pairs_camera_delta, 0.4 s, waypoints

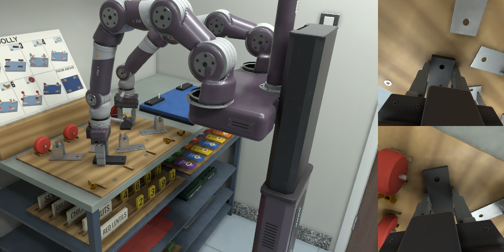R -266 -18 1476, -5 91 42, 100 4 5, 44. L -300 109 1192, -5 91 42, -4 -42 91, 46. Base. Camera 634, 5 -91 -42

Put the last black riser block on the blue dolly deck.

R: position x=+0 y=-8 z=-3 grip=-8 | L: position x=+0 y=-7 z=-3 grip=-10
